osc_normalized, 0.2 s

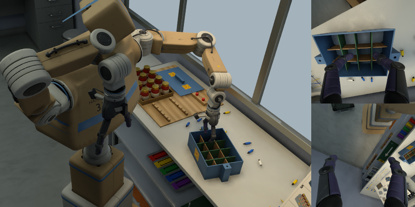R 266 -222 510, 0 0 -100, 0 100 0, 126, tips 0 -74 146, 0 74 147. L 366 375 130, 3 -2 -100, -71 71 -4, 48, tips 0 32 146, 0 -32 146. Base. Camera 741 -852 1222, -39 71 -59, 85 53 7

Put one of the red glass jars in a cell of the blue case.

[0.000, 0.000, 0.000, 0.000, 0.000, 0.000, -1.00, 0.000, 0.000, 0.000, 0.000, 0.000, 0.000, -0.270, 0.116, 0.000, 0.006, -0.002, -0.021, 0.23, 0.000, 0.000, 0.000, 0.000, 0.000, 0.000, 0.000, 0.000, 0.000]
